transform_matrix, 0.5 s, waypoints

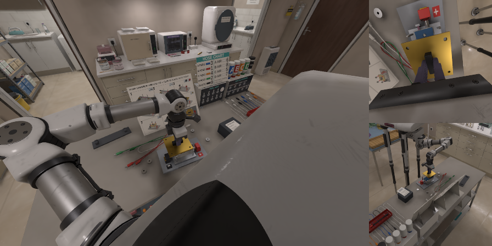R 514 -277 137, 1 1 -100, -94 34 0, 16. Base. Camera 230 -56 601, 53 -49 -69, -68 -73 0
matrix: -0.344 -0.939 0.005 0.514 -0.939 0.344 0.008 -0.277 -0.009 -0.003 -1.000 0.137; gripper: 0.016
base: 0.000 0.000 0.000

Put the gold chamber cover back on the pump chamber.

matrix: -0.344 -0.939 0.007 0.510 -0.939 0.344 0.002 -0.300 -0.005 -0.006 -1.000 0.117; gripper: 0.009
